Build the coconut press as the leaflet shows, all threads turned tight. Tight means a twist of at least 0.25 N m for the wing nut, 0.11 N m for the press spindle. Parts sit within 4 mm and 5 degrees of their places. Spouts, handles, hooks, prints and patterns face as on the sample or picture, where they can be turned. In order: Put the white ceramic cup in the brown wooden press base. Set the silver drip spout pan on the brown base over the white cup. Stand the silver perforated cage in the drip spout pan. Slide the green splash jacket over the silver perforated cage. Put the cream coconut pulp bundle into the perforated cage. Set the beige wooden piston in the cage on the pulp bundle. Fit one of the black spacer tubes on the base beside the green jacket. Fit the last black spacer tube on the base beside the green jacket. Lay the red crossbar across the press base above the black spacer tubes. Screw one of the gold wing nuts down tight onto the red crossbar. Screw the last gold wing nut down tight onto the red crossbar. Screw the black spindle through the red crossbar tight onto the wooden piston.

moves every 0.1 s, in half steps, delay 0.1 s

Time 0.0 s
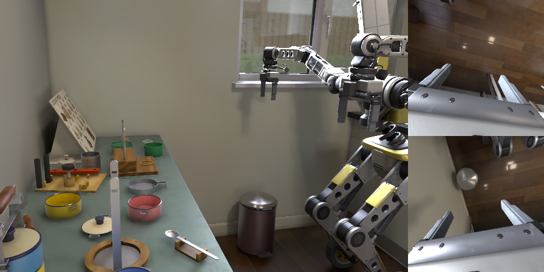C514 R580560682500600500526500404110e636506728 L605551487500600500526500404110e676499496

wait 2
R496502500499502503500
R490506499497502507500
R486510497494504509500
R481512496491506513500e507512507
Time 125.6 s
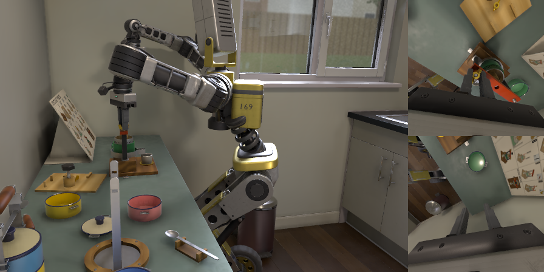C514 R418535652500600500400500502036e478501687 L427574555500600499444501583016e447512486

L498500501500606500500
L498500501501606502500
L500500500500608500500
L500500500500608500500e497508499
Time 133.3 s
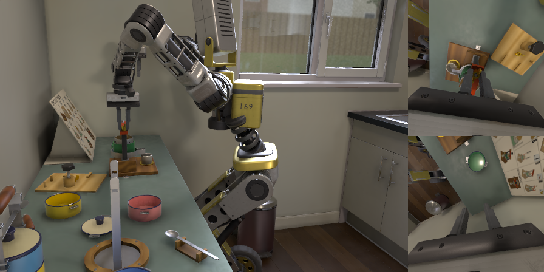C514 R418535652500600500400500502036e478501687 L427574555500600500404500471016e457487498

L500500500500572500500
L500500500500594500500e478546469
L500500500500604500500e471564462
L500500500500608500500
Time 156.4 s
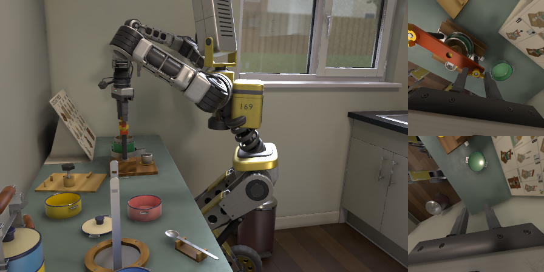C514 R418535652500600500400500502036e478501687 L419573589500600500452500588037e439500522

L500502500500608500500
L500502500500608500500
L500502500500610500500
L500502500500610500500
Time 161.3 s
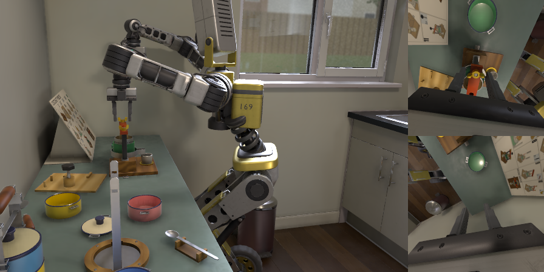C514 R418535652500600500400500502036e478501687 L419574589500600500596500529045e434511519

L501500502500396500500
L500500500500396500500
L500500500500394500500
L500500500500394500500e511474507
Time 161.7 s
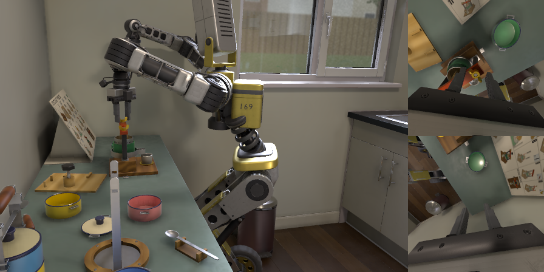C514 R418535652500600500400500502036e478501687 L419574589500600500555500583045e436507520

L500500500500396500500
L500500500498396501500
L500502500498396501500
L500500500500406500500
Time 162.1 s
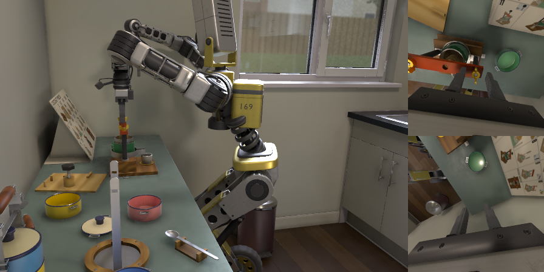C514 R418535652500600500400500502036e478501687 L419574589500600500470500595045e438502522

L502500499500422500500
L500500500500446500500
L500500500500476500500
hold
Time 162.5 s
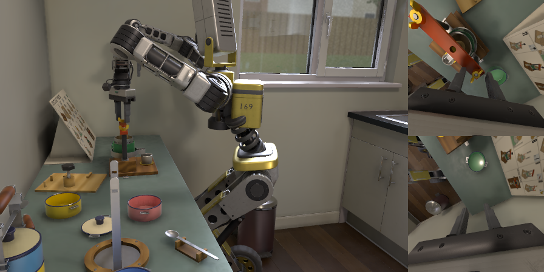C514 R418535652500600500400500502036e478501687 L419574589500600500422500563045e440498523

hold
L500500500500500500464
hold
hold
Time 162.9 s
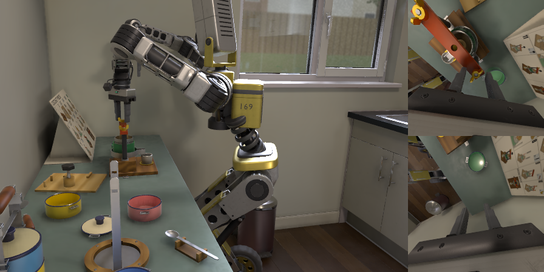C514 R418535652500600500400500502036e478501687 L419574589500600500421500561028e440498523

hold
L500500500500506500500
L500500500500528500500
L500500500500554500500
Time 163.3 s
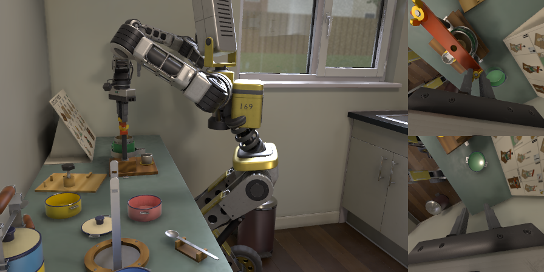C514 R418535652500600500400500502036e478501687 L419574589500600500424500564016e440498523

L500500500500580500500
L500502500500598500500e490518492
L500502500500604500500
L500502500500606500500
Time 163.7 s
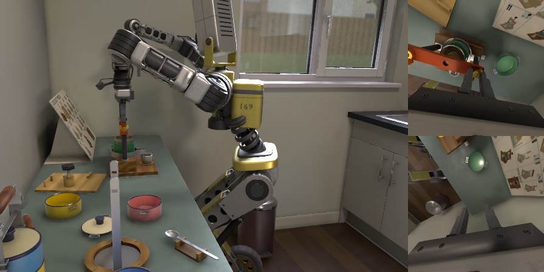C514 R418535652500600500400500502036e478501687 L419574589500600500476500597016e438502522

L500502500502608499500
L500502500502608499500
L500502500500606500500
L500502500500606500500
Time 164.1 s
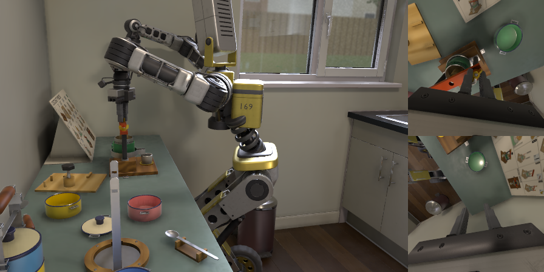C514 R418535652500600500400500502036e478501687 L419574589500600500554500584016e436507519

L501502502500608500500e494516499
L501502502500608500500
L501502502499606498500
L501502502499606498500
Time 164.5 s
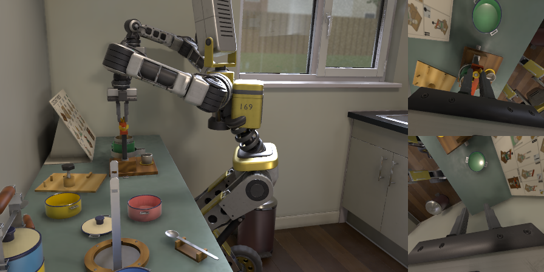C514 R418535652500600500400500502036e478501687 L419574588500600500598500520016e434511519

L501502502502608499500
L501502502502608499500e494516499
L501502502500608500500
L501502502500608500500
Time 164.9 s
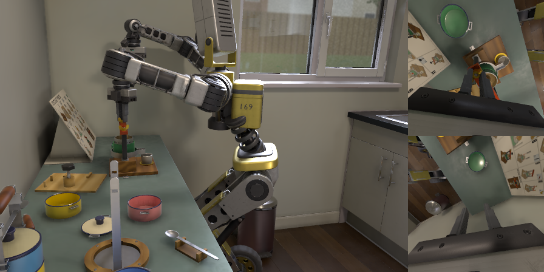C514 R418535652500600500400500502036e478501687 L419574588500600500588500452016e433515518

L501502502501606497500
L501502502501606497500e497512499
L501502502500608500500
L501500502500608500500
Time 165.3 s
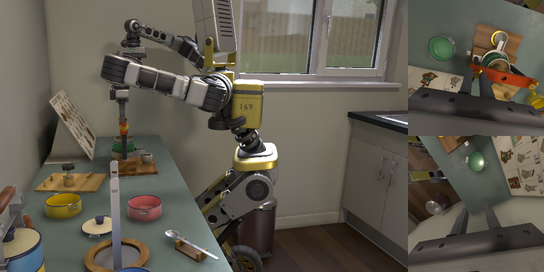C514 R418535652500600500400500502036e478501687 L419574589500600500516500401016e432519518

L501500502500606500500
L501500502499606498500
L501502502499608498500e497510499
L501502502500606500500
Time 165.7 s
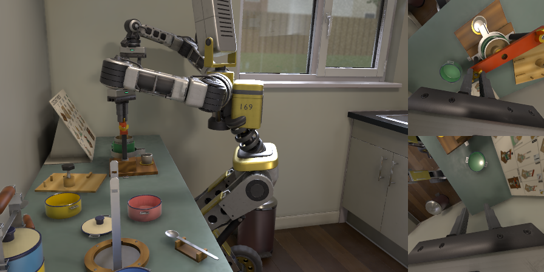C514 R418535652500600500400500502036e478501687 L419574589500600499440499420016e431522518

L500500500500590500500
L500500500500568500500
L500500500500538500500
hold
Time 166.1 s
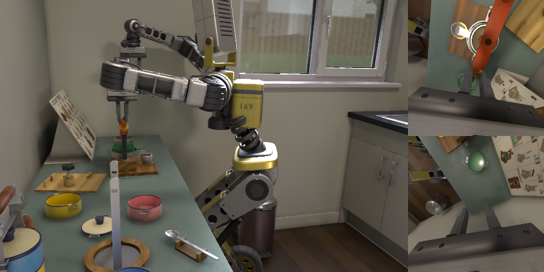C514 R418535652500600500400500502036e478501687 L419574589500600500405499468016e431524518

hold
L500500500500500500529
hold
hold
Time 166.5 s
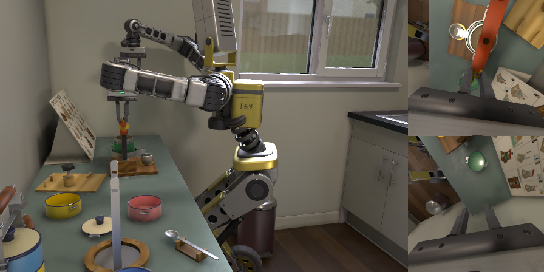C514 R418535652500600500400500502036e478501687 L419574589500600500405499470017e431524518

hold
L500500500500496500500
L500500500500472500500
L500500500500444500500
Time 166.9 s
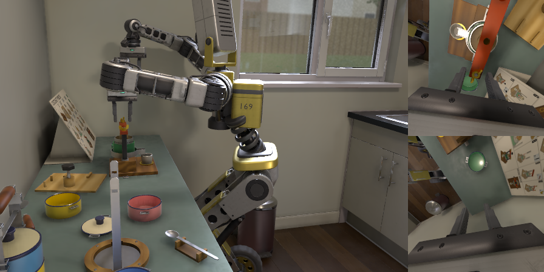C514 R418535652500600500400500502036e478501687 L419574589500600500406499467045e431524518

L500500500500418500500e503488501
L500500500500402500500
L500500500500394500500
L500500500500390500500
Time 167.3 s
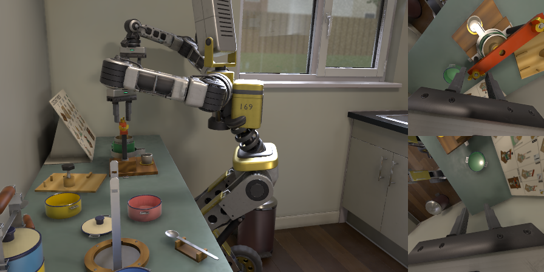C514 R418535652500600500400500502036e478501687 L419574589500600499444499417045e431522518

L500500500500390500500e504482500
L500500500500390500500
L500500500501390502500
L500500500501392502500
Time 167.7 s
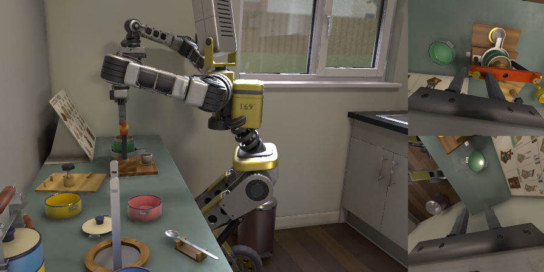C514 R418535652500600500400500502036e478501687 L419574589500600499514499401045e432519518

L500500500500392500500
L500500500500390500500e506482501
L500500500500390500500
L500498500500392500500
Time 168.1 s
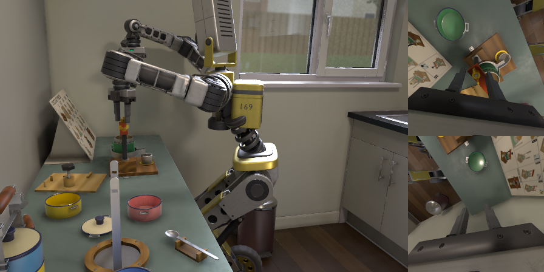C514 R418535652500600500400500502036e478501687 L419574589500600500587500451045e433516518

L500500500500392500500
L500500500500390500500e507478503
L500500500500390500500
L500500500500392500500
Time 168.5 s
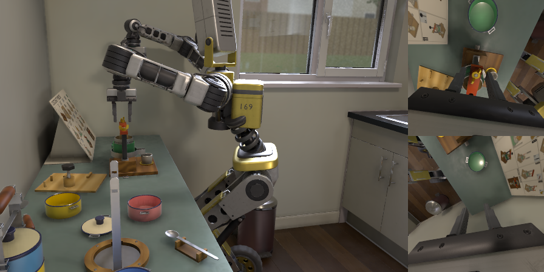C514 R418535652500600500400500502036e478501687 L419574589500600500595500531045e434512519

L500502500500392500500
L500500500500390500500
L500500500498390501500e511474507
L501498502498392501500
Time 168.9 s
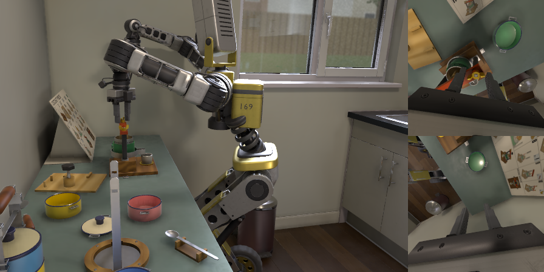C514 R418535652500600500400500502036e478501687 L419574589501600500542500591045e435508519

L500498500500392500500
L500500500500390500500
L500500500500390500500
L500500500500392500500
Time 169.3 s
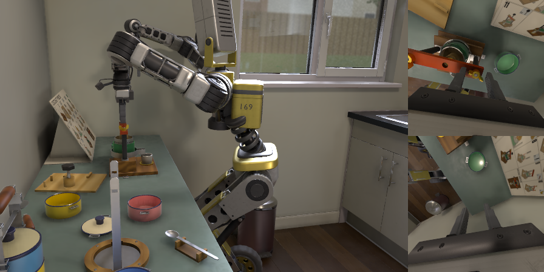C514 R418535652500600500400500502036e478501687 L419574589500600500462500593045e438503521

L500500500500392500500e516470514
L500500500500390500500
L500500500498390501500
L502500499500394500500
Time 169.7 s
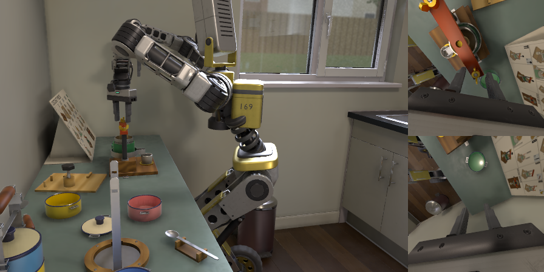C514 R418535652500600500400500502036e478501687 L419574589500600500406500535045e441497524

L500500500500410500500
L500500500500432500500e530460533
L500500500500462500500e530462533
L500498500500486500500
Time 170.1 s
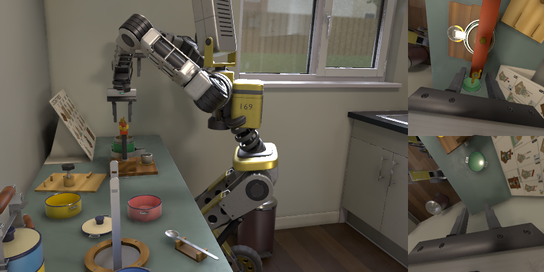C514 R418535652500600500400500502036e478501687 L419575589500600500402500479045e446490529

hold
hold
L501500502500502500464
hold
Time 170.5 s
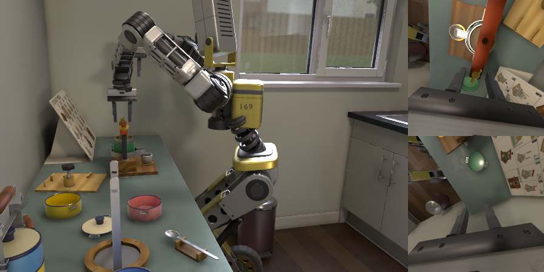C514 R418535652500600500400500502036e478501687 L419574589500600500404500473044e447488530

L500500500
hold
L500500500500504500500
L500500500500526500500
L500500500500552500500
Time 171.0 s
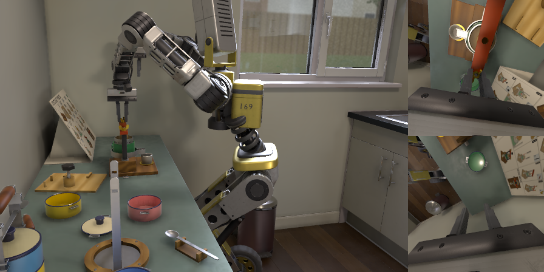C514 R418535652500600500400500502036e478501687 L419574589500600500403500475016e447488530

L500500500500578500500
L500500500500596500500
L500500500500604500500
L500500500500604500500
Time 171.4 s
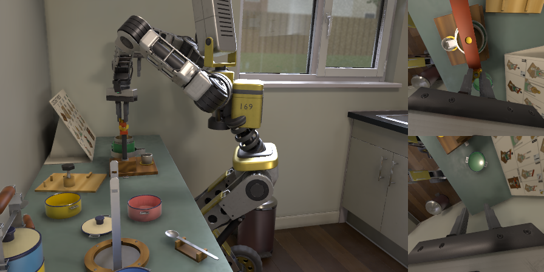C514 R418535652500600500400500502036e478501687 L419574589500600500404500529016e444492527

L500500500500604500500
L500500500500604500500
L500500500502606499500
L500500500502606499500e489520490
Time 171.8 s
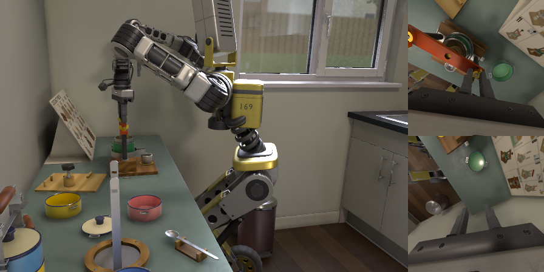C514 R418535652500600500400500502036e478501687 L419574589500600500444500583016e440498523

L500500500500604500500
L498500501500604500500
L498500501500606500500
L498500501500606500500
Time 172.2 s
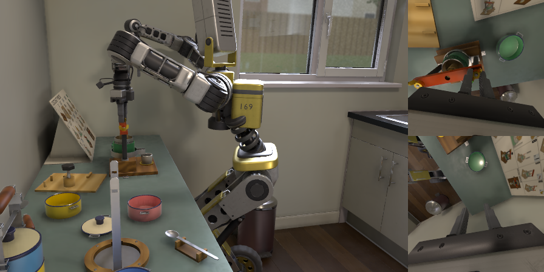C514 R418535652500600500400500502036e478501687 L419574589500600500520500598016e437503521

L498500501500604500500
L499500503500604500500
L499500503502604499500e493516497
L499500503502606499500
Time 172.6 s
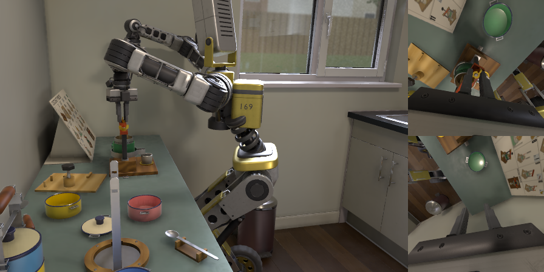C514 R418535652500600500400500502036e478501687 L419574588500600499584500555016e435509519

L501500502502606499500
L501500502502604499500
L501500502500604500500
L501500502500606500500e496512498
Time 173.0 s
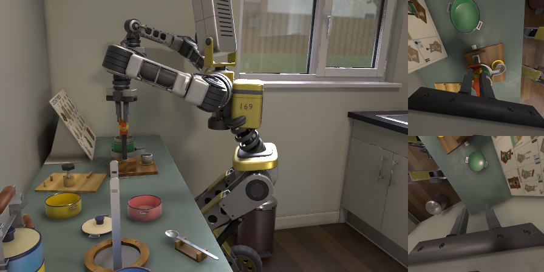C514 R418535652500600500400500502036e478501687 L419575588500600499595500470016e434513518

L501500502502606499500
L501500502502606499500
L501500502500606500500
L501500502499604498500
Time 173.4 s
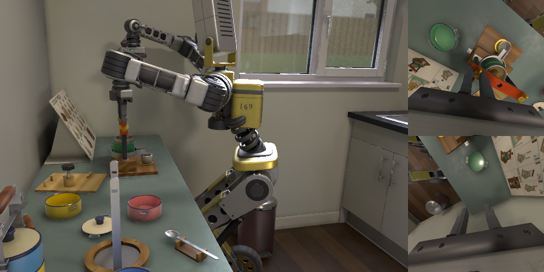C514 R418535652500600500400500502036e478501687 L419575589500600500545500411016e433516518

L501500502499604498500e497512502
L501500502500606500500
L500500500500608500500
L500500500502604499500
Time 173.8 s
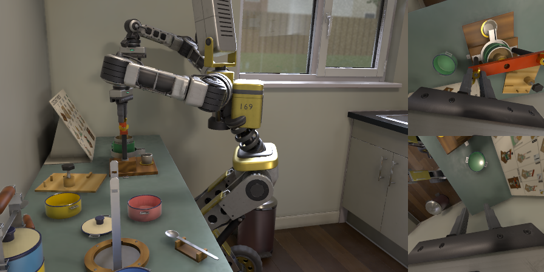C514 R418535652500600500400500502036e478501687 L419575589500600499469499405017e432519518

L500500500500590500500e499506498
L500502500500574500500
L500502500500556500500
L500502500500540500500
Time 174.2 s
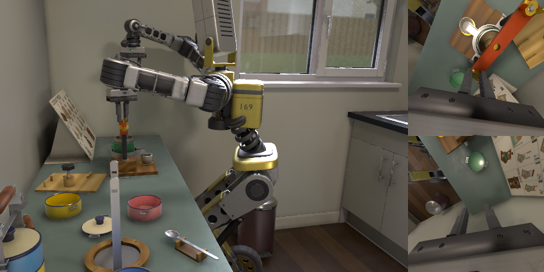C514 R418535652500600500400500502036e478501687 L419575589500600500417500445017e431521518

L500502500500522500500
hold
hold
L500502500500504500540
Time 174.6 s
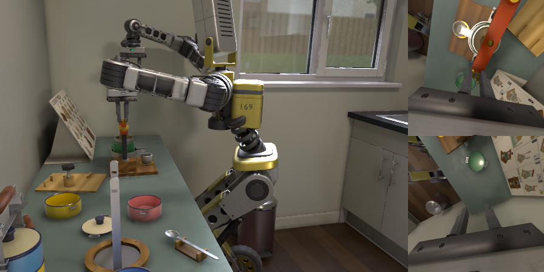C514 R418535652500600500400500502036e478501687 L419575589500600500409500459017e431522518

hold
hold
hold
L500498500500496500500
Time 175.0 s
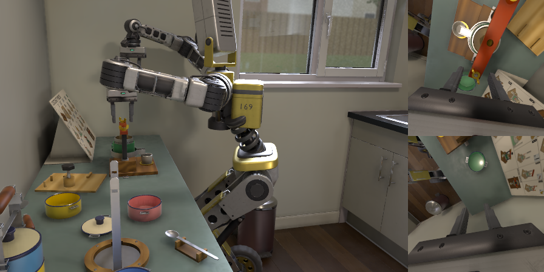C514 R418535652500600500400500502036e478501687 L419575589500600500408500461057e431522518

L500498500500474500500
L500500500500446500500
L500500500500418500500
L500500500500404500500e504482502
